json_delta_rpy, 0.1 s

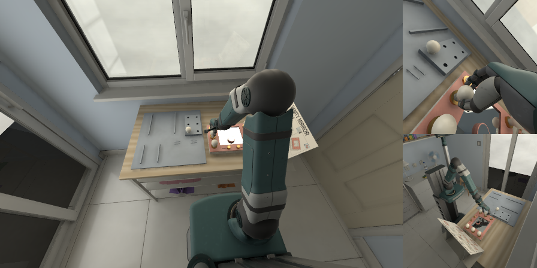R 552 41 852, -1 0 -100, 100 5 -1, 33, tips 15 22 124, 24 70 125, 6 69 125. Base. Head -5 52. Camera 15 166 1528, 61 -6 -79, -9 -100 0

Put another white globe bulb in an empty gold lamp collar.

{"arm": {"position": {"x": 0.1, "y": 0.0, "z": -0.7}, "grip": 0.19}}
